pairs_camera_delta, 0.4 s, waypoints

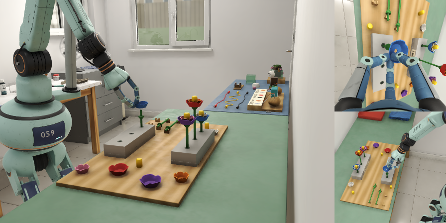R -128 -30 1173, 52 78 34, 66 -11 -75, 1, tips 0 -9 146, 8 5 147, -7 3 147. Base. Camera 406, -3 -97 -25

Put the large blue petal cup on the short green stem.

position x=-2 y=+3 z=+7 rotation rx=+0.0 ry=+0.1 rz=-0.3 grip=-1 thumb thumb_x=+0 thumb_y=+2 thumb_z=-1 index index_x=-4 index_y=-2 index_z=-2 middle middle_x=+4 middle_y=-2 middle_z=-2 | base forward=+0 left=+0 turn_left=+0.0
